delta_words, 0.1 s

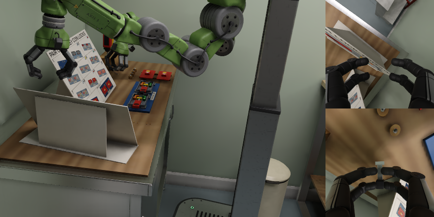R -210 557 1674, -26 96 -13, 72 10 -69, 5, tips 18 -11 128, 18 10 127, -18 15 129, -18 -15 129. L -310 356 969, -13 99 -6, -89 -14 -42, 45, tips 18 31 131, 18 -30 131, -18 -30 131, -18 29 130. Base. Camera 621, 3 41 91, 100 -6 0

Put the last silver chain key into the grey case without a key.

R right 27 down 1 near 7 tipnear 7 cw 19 tipright 5 close 1t500500500i500500500m500494497r500505498 L right 0 close 1t500499500i500500500m500501499r500500500 B500500500
